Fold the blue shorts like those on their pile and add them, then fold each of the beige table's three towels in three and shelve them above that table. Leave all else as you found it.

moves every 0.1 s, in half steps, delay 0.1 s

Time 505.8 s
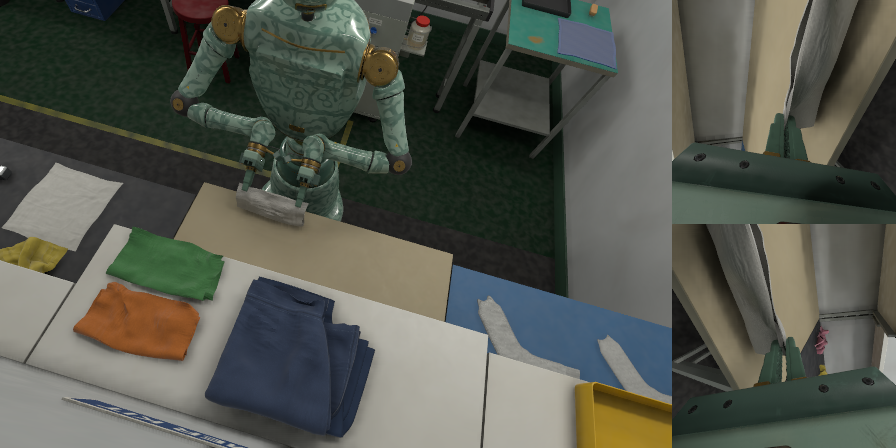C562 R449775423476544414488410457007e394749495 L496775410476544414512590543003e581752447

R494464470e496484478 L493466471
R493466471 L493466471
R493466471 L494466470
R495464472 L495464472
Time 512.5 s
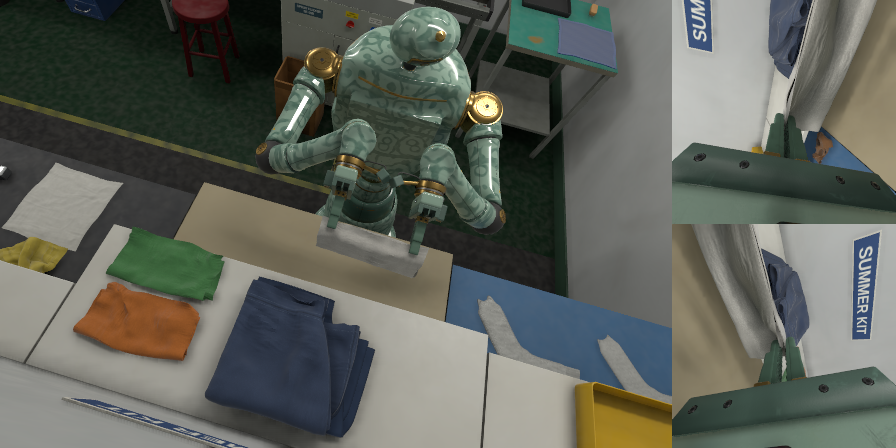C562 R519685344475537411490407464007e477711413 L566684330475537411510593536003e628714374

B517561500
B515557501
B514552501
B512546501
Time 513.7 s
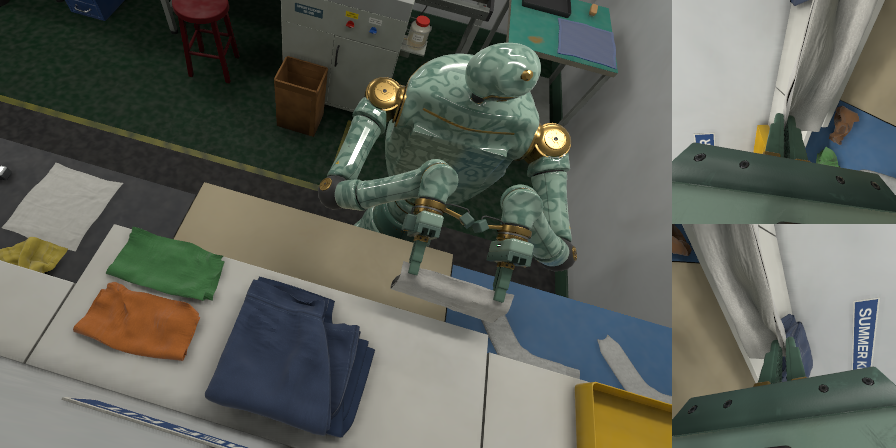C562 R559685320475537411490407464007e521711387 L606684306475537411510593536003e671714348

hold
hold
hold
hold
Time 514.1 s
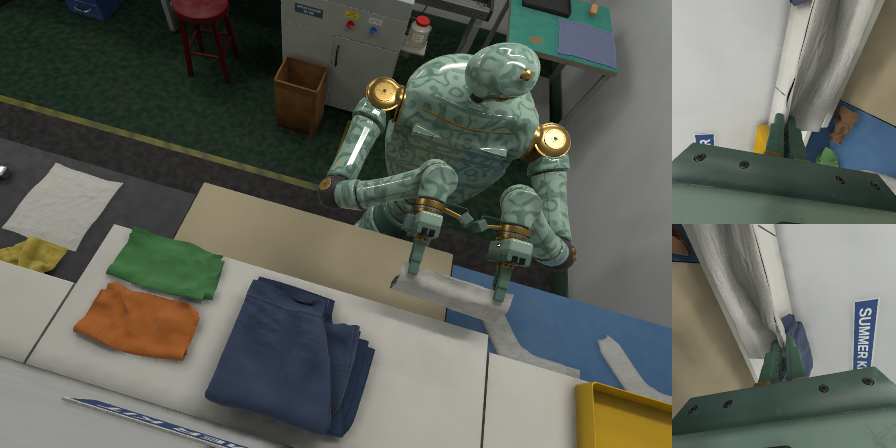C562 R559685320475537411490407464007e521711387 L606685306475537411510593536003e671714348

R497498488 L497498488
R494498475498500500500 L494498475498500500500
R490500461496500501500 L490500459496500501500
R488502452496500501500 L487502448494500501500
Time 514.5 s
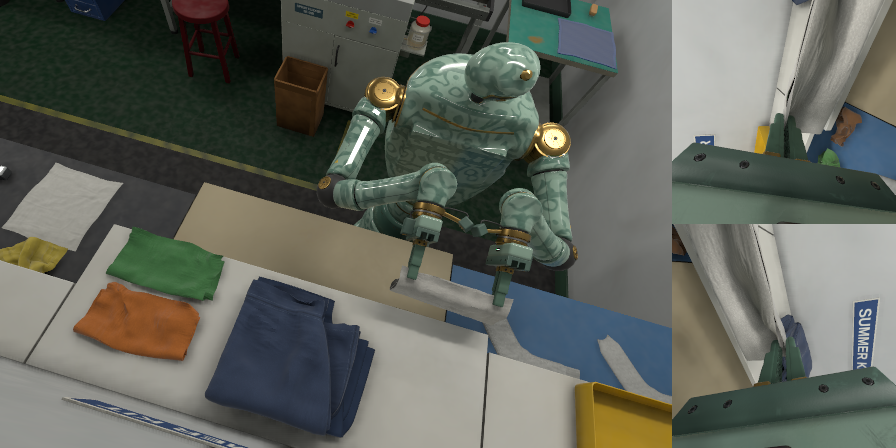C562 R558685315475536410490407465007e519709387 L605685301476537410510593535003e672713348

R485500442494500501500 L485502440495500503500
R484502438494498501500 L482502437495502503500
R482504437494498501500 L482504437494502501500
R482504438494500501500 L482506437492500502500
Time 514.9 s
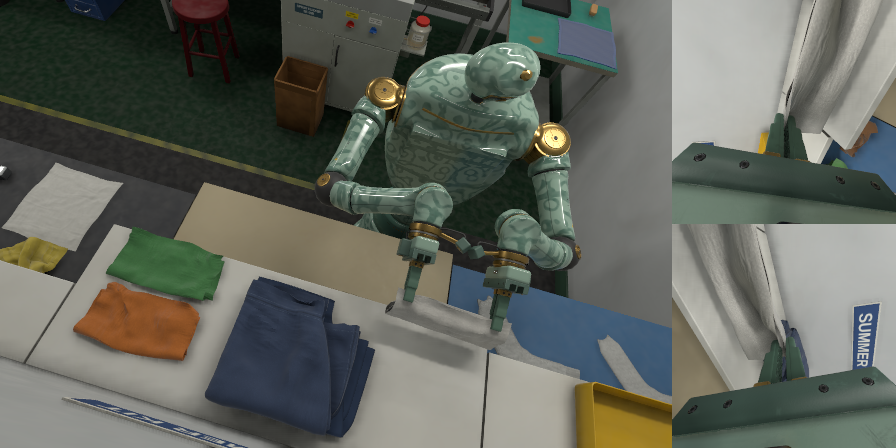C562 R555686304475534409491406468007e519707387 L602685289475534409509594533003e672711348

R482506438492500502500 L482506437492500502500
R484510438492498502500 L482508438492502502500
R484510444492498502500 L484510444492502502500
R486510452494500501500 L488510452493500504500
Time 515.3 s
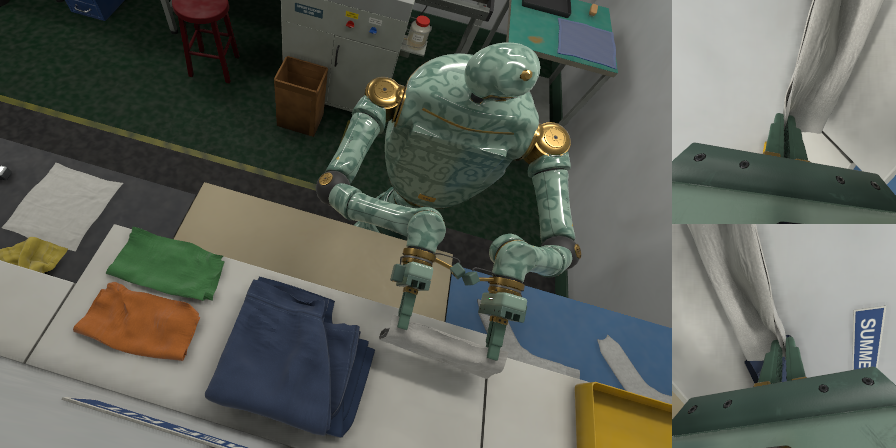C562 R551688290474529408493404472007e519705386 L598687276475529408508596528003e670709347

R491508463496500501500 L491508463
R496508476496500501500 L492508477496500501500
R498510490 L496510491
R500516498500500498500 L498514499500500500500
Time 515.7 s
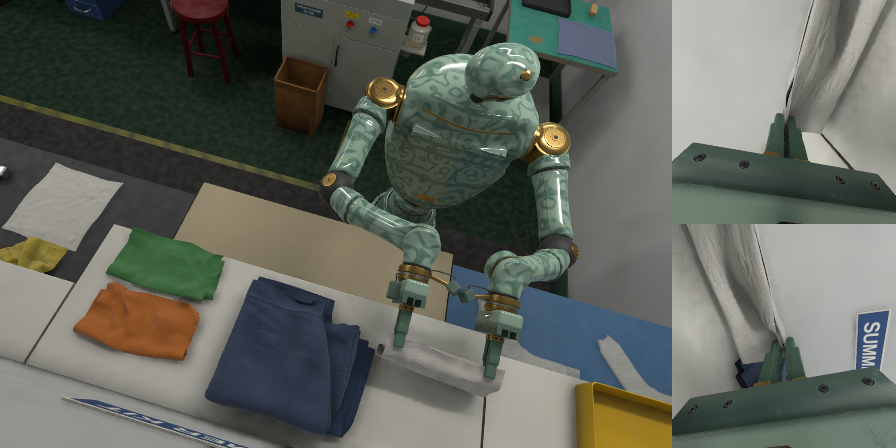C562 R549690283474526407493403475007e521704385 L596690268474526407507596525003e668708347

R500520500501500498500 L500520502502500500500
R500524502504500499500 L501524504504500499500
R502526510508500498500 L504526509508500498500
R505528519510500498500e493506504 L504528517510500498500
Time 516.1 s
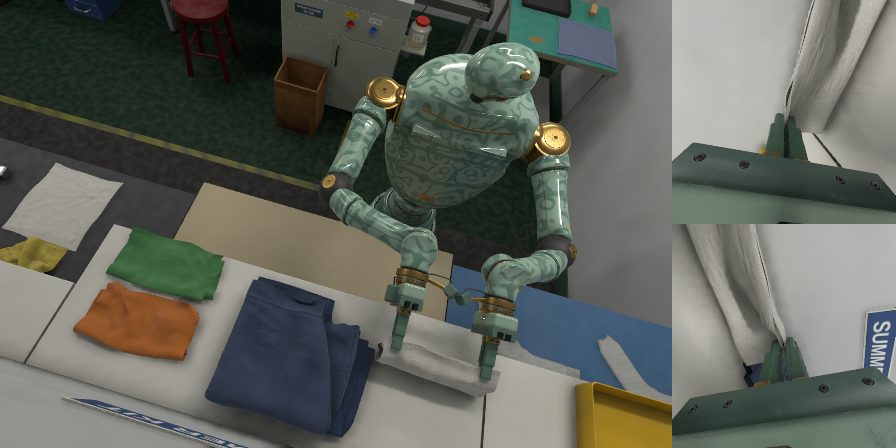C562 R549695283474528408492404473007e521706385 L596695268475528408508596527003e668710347

R507526527512500497500 L506526525512500497500
R507524529514500497500 L507524529514500497500e511506501
R507524527514500497500 L507524529514500497500
R507526527512500497500 L509526527512500497500
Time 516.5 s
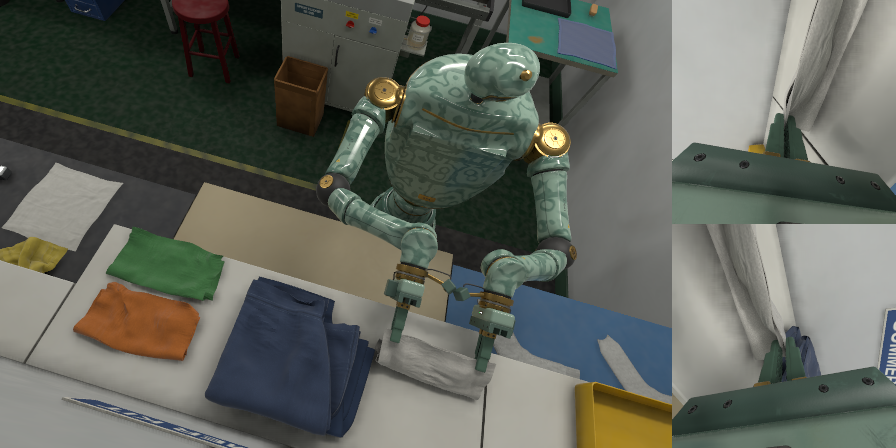C562 R550701288475537411490407464007e520708386 L597700274475537411510593536003e670712348

R507526527512500497500 L509526527512500497500
R507524527512500497500 L507524527512500497500
R507520527512500497500 L507522527511500495500
R509520527512500497500 L507520529511500495500
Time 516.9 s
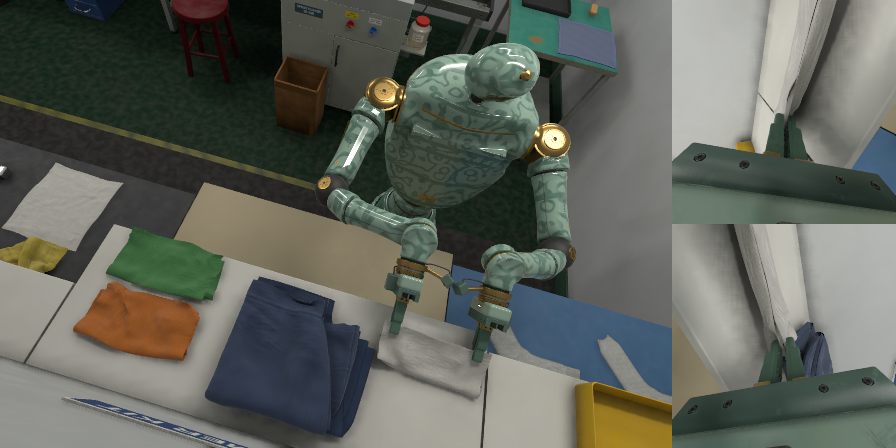C562 R552706294476545414488411457007e519711388 L599706279476545414512589543003e672715349

R509520527510500498500 L507518527510500498500
R506516523508500498500 L508516523510500498500
R504510517508500498500 L506512517508500498500
R503506514 L503506514506500499500
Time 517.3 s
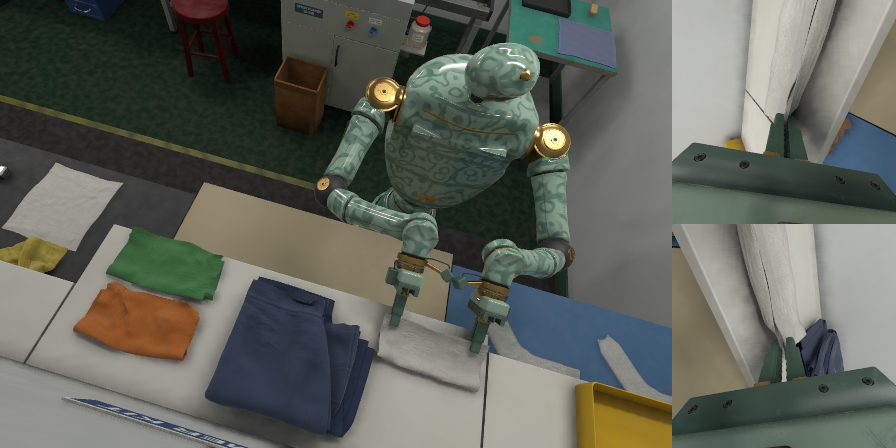C562 R553710299477551417487414451007e518713389 L600710284477551417514586550003e673717349

R504504507503500497500
hold
hold
hold
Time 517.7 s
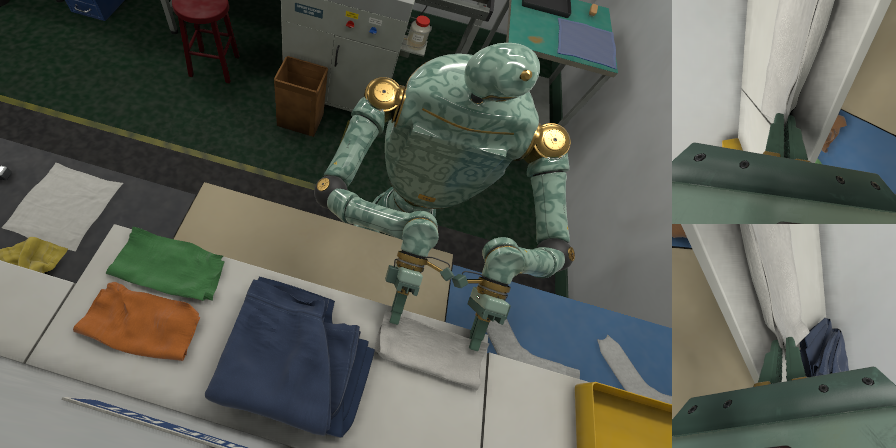C562 R554711300478553418486415449007e519714389 L600710285477553418514585551003e673718349

R500498502 L500500502
R500496502500500502505 L500498502500500500510
R499492502 L500494502502500500506
R499490502502502500507 L499490502502500500516
R499490504 L499490502502498500500
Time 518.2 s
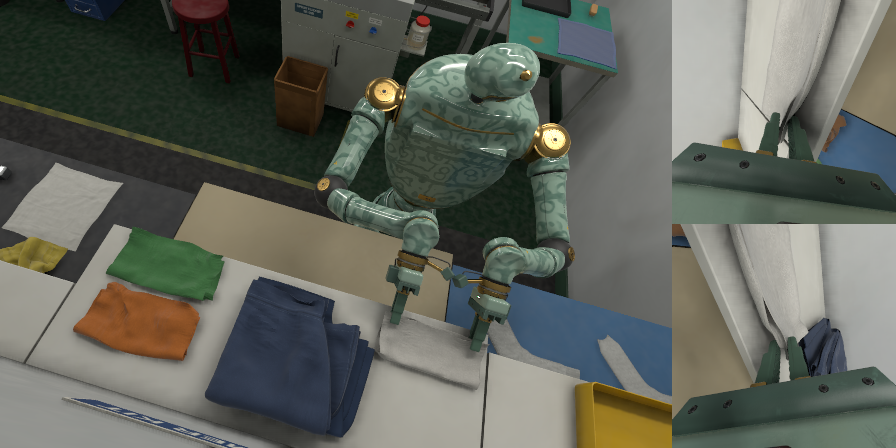C562 R554710300477553419486415448020e519713388 L600710286477554419514584552013e673717349

R502494508 L501492506502498500508
R503496512 L503496512
R504500515500500500504 L504500517500500500510
R505500521 L505500521
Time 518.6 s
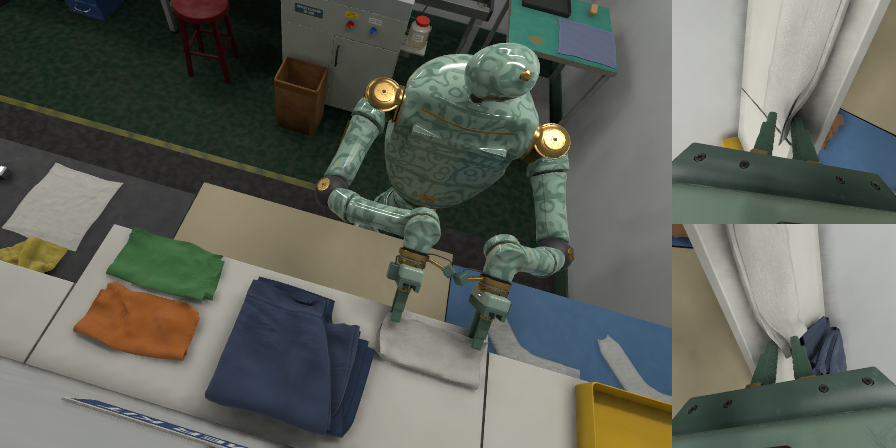C562 R554709302477554419486416448024e519713388 L601709287478555419514584553023e672717349

R506500523 L505500521
R505498521 L507498521
R504498517502500500503 L505498519502500500503
R504498517 L505498519
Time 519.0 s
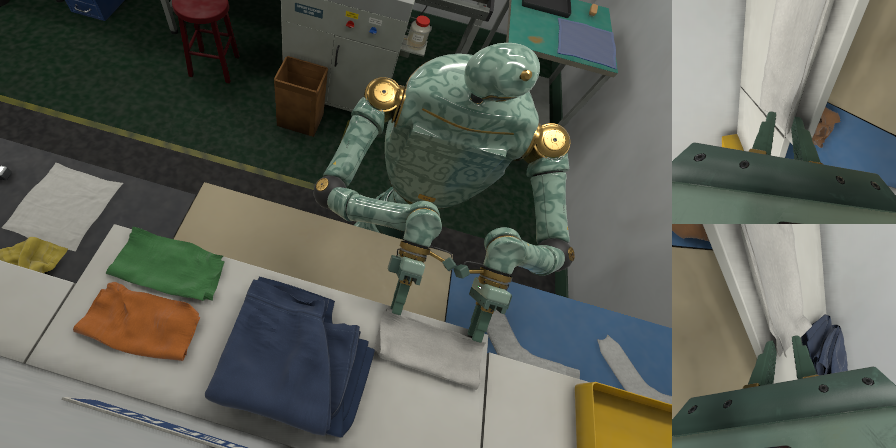C562 R555709306477554419486416448027e518715389 L602709291478554419514584553026e673718350

R504498517 L504498517
R505496519502500500500 L504498517
R504496517502500500503 L506496517501500498503
R506496515 L506494515
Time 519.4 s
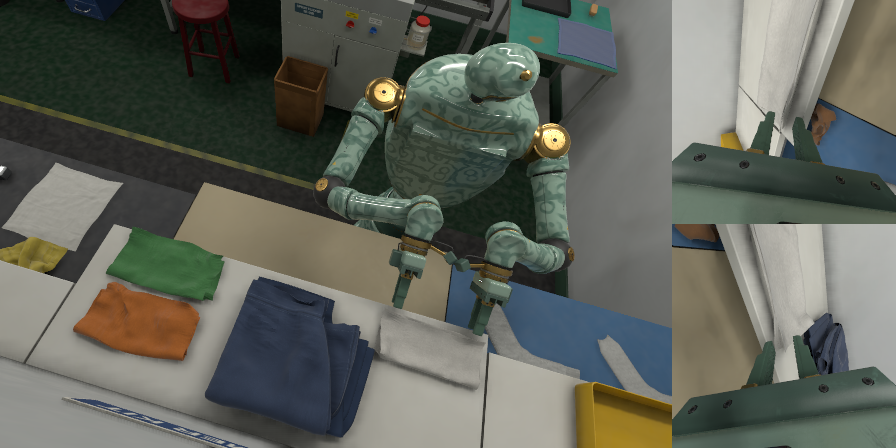C562 R556709310478555420485417447030e518715390 L603709295478556420515583554029e674719350

R503496512 L503494514
R502496510 L502496510
R502492510504500499500 L502494510504500499500
R503486514508500498500 L505486513508500498500
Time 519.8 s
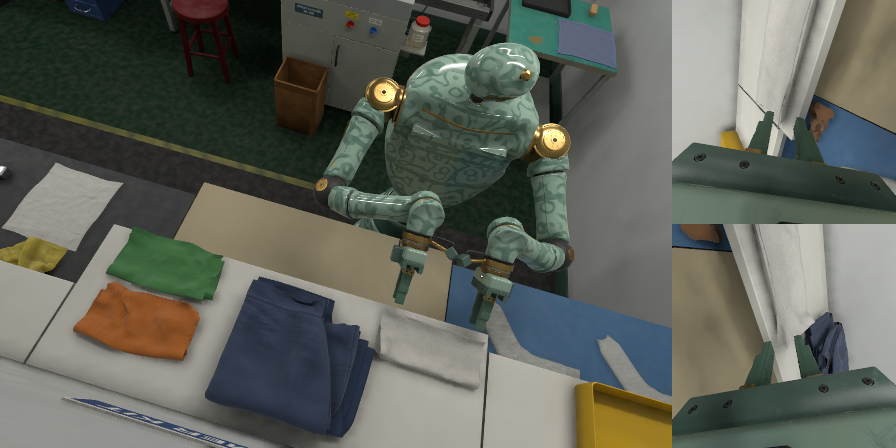C562 R557708312478556420485417446030e518716390 L604708297478556420515583554029e674719350

R504478522512500497504 L507476519512500497504
R506470530515500496500 L511470526515500496500
R506460530519500495503e502448485 L511460528519500495503e492450485
R506456530523500494500e489420488 L511456528521500495500e506424482
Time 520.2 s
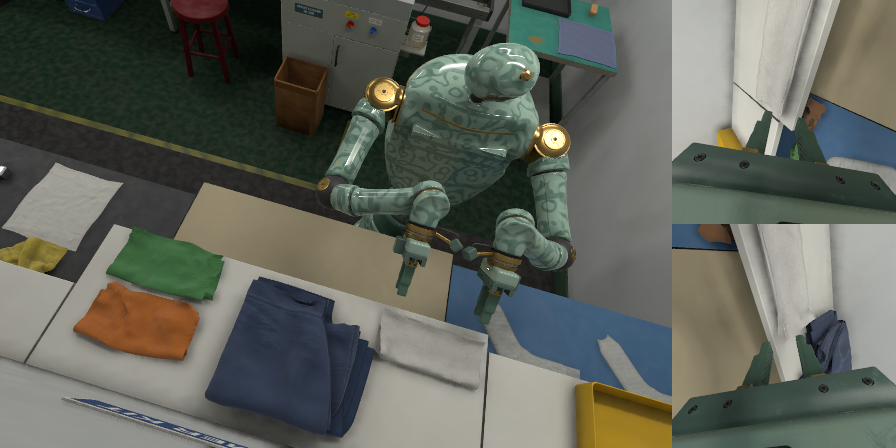C562 R558703317479564426483423439037e520712388 L605703302480564426517577562036e672715349

R505452528525500494500e482400494 L511452526523500492500e516402483
R503452528525500494500e482394501 L513452526527500491500e520392489
R502452524525500494503e485398508 L512452522527500493503e517396496
R501456520523500494500e492408510 L511456518523500494500e513408503
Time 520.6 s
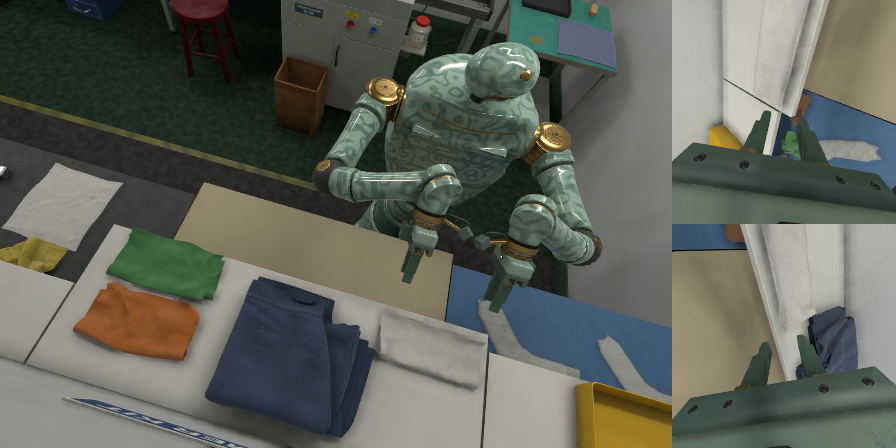C562 R559693322482577438480436426040e517693386 L608693307483577438521564574039e674696345

R502462516519500495500e499430511 L507462513517500496500e510430506
R503472512513500495500e500456508 L504472509514500497500
R501482506507500496500 L503482505508500498500
hold
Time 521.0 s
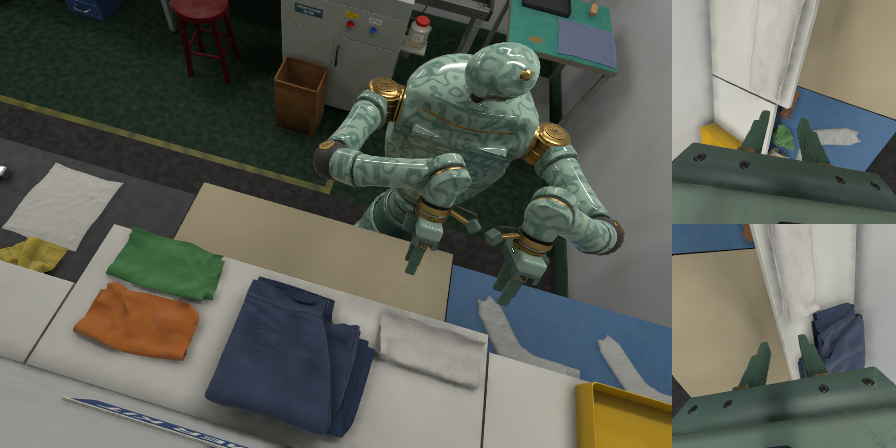C562 R559686325485584448477446419040e516677388 L609685309486584448523554581039e676680346

hold
hold
L500498502
hold
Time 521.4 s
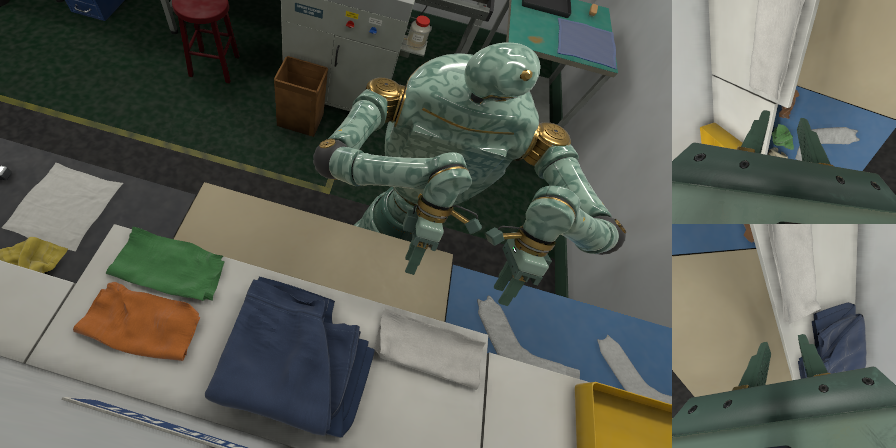C562 R559685325485585449477447419040e516676388 L609685309486585448523553581039e676679346

hold
hold
hold
hold
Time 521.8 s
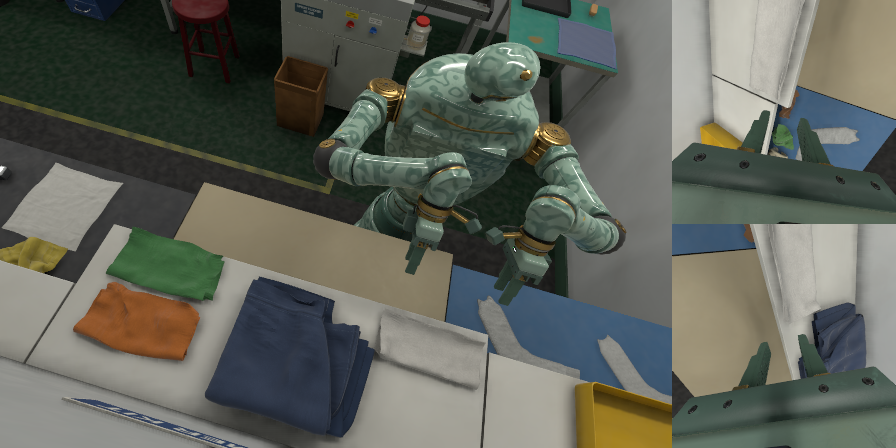C562 R559685325485585449477447419040e516676388 L609685309486585448523553581039e676679346

done
